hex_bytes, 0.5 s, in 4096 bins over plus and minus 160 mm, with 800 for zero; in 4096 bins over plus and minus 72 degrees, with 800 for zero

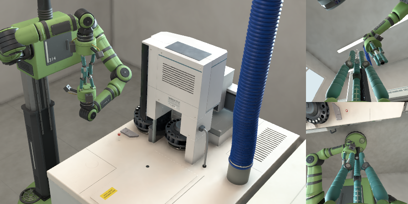R -241 795 1473, 0 100 0, -26 0 -96, 15. L -264 833 1565, 0 -100 0, -65 0 -76, 13. Camera 1096, 2 53 85, 100 -4 0

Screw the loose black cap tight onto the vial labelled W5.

6834DE7677F880570AFF9800800800800800800FF4
